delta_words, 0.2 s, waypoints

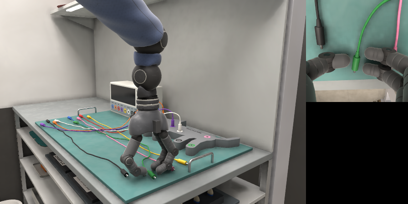R -6 321 630, 4 100 -7, 85 0 52, 22, tips 0 -23 158, 15 21 160, -15 21 160. Base. Camera 1230, 0 19 98, 100 0 0

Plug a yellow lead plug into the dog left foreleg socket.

R right 9 up 9 near 8 tipaway 0 close 1t500500500i500500500m500500500 B500500500
